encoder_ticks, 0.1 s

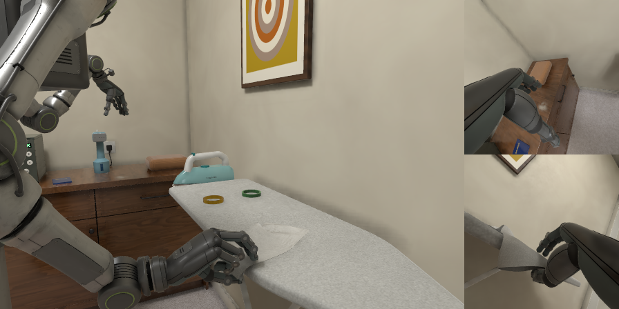R joints -47 14 84 -121 -63 159, 97 -594 876, 53 -68 -51, 31 -41 86, 41, tips 18 25 148, 28 84 149, 7 84 149, -12 48 79, -25 46 71. L joints 42 18 102 14 -105 14, 729 266 1195, 0 0 -100, -100 0 0, 114, tips 18 13 147, 25 -124 148, 5 -124 149, -15 -125 145, -33 -123 122. Torso joints 941. Camera -483 -795 1205, 92 35 -15, 35 -93 -1
1511,2203,3003,669,1336,3852,41,18,25,148,28,84,149,7,84,149,-12,48,79,-25,46,71,2523,2248,3205,2213,856,2210,114,18,13,147,25,-124,148,5,-124,149,-15,-125,145,-33,-123,122,941

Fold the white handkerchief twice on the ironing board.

1502,2199,3012,665,1336,3851,33,18,29,148,28,79,149,7,79,149,-12,48,79,-25,46,71,2523,2248,3205,2213,856,2210,114,18,13,147,25,-124,148,5,-124,149,-15,-125,145,-33,-123,122,941
